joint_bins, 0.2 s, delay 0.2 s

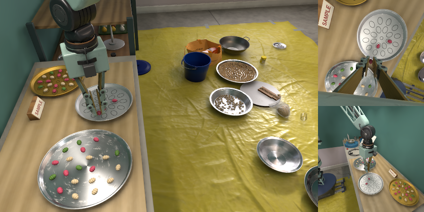R joints -51 53 87 0 41 35, 579 682 85, -1 -1 -100, 28 -96 0, 14. Torso joints 147. Camera -53 538 658, 73 -8 -68, -11 -99 0

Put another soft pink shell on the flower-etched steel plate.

135 135 112 128 137 137 20 128
